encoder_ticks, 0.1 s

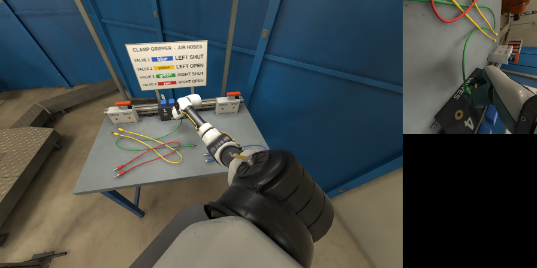R joints 31 29 65 38 -59 -89, 597 -490 66, 42 -52 -74, 53 80 -26, 3, tips 16 35 124, 16 61 125, 6 45 63, -10 43 56, -22 42 51. Torso joints 438. Base. Head -48 49. Camera 45 -63 688, 44 -49 -76, -74 -67 0
2400,2375,2789,2480,1373,1030,3,16,35,124,16,61,125,6,45,63,-10,43,56,-22,42,51,438,0,0,2048,1501,2606

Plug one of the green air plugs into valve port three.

2405,2374,2779,2482,1376,1024,0,16,52,118,19,43,119,6,45,64,-10,42,56,-22,42,51,438,0,0,2048,1501,2606
